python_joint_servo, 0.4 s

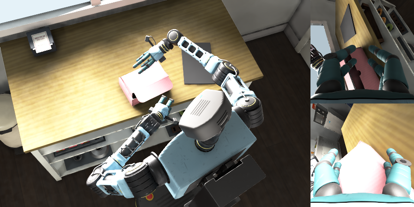R joints 54 25 -49 50 108 -71 62, 604 -90 120, 8 85 -52, 54 -48 -70, 110, tips 19 -63 131, 19 63 131, -19 63 131, -19 -63 131. L joints 25 29 -70 118 19 -45 22, 375 -102 85, 40 -72 -57, -33 47 -82, 28, tips 18 22 131, 19 -22 131, -19 -22 131, -19 22 131. Torso joints 707. Base. Camera -146 391 1600, 33 -27 -91, -54 -84 5
right.servo_j([0.935, 0.435, -0.847, 0.881, 1.894, -1.234, 1.075])
right.gripper.move(0.110)
right.move_thumb(0.019, -0.063, 0.131)
right.move_index(0.019, 0.063, 0.131)
right.move_middle(-0.019, 0.063, 0.131)
right.move_ring(-0.019, -0.063, 0.131)
left.servo_j([0.440, 0.503, -1.216, 2.065, 0.324, -0.786, 0.388])
left.gripper.move(0.028)
left.move_thumb(0.018, 0.022, 0.131)
left.move_index(0.019, -0.022, 0.131)
left.move_middle(-0.019, -0.022, 0.131)
left.move_ring(-0.019, 0.022, 0.131)
torso.move(0.707)
base.move(0.000, 0.000, 0.000)

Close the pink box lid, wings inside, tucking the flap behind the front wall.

right.servo_j([0.948, 0.424, -0.848, 0.848, 1.897, -1.260, 1.051])
right.gripper.move(0.109)
right.move_middle(-0.019, 0.063, 0.132)
left.servo_j([0.444, 0.499, -1.214, 2.068, 0.327, -0.794, 0.389])
left.gripper.move(0.015)
left.move_thumb(0.018, 0.015, 0.131)
left.move_index(0.019, -0.017, 0.131)
left.move_middle(-0.019, -0.016, 0.131)
left.move_ring(-0.019, 0.017, 0.131)
